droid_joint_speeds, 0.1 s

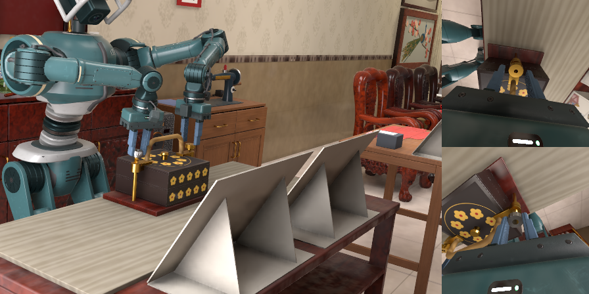R joints 98 37 -98 103 -75 87 -100, 420 -129 1017, -15 4 -99, -28 -96 0, 28. L joints 114 33 -116 109 106 -73 154, 420 120 1018, -1 0 -100, 100 -8 -1, 43. Torso joints 434. Base. Camera 1483 -1350 1406, -53 82 -22, 83 56 9

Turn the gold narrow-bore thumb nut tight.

[-0.03, -0.04, 0.01, -0.03, -0.04, 0.06, -0.39, 1.00, -0.11, -0.03, -0.06, -0.01, -0.12, 0.10, 0.03, 0.61, 0.000, 0.000, 0.000, 0.00]
